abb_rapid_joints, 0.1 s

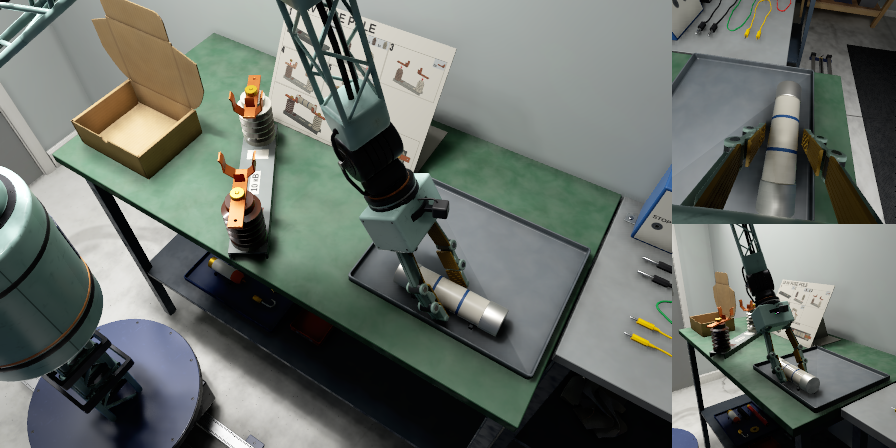R joints 54 52 113 59 -22 155, 446 -747 38, -1 -54 -84, -100 1 0, 73. Torso joints 231. Base. Camera -73 -871 918, 49 35 -80, 55 -83 -3
MoveAbsJ [53.6,51.7,113.3,58.8,-22.1,155.5], vmax, fine, tool0;
g_MoveTo 72.6;
Set_torso [231.0];
Set_base [0.0,0.0,0.0];

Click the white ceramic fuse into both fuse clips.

MoveAbsJ [53.6,51.7,113.2,59.0,-22.1,155.3], vmax, fine, tool0;
g_MoveTo 40.5;
Set_base [0.1,-0.2,0.0];
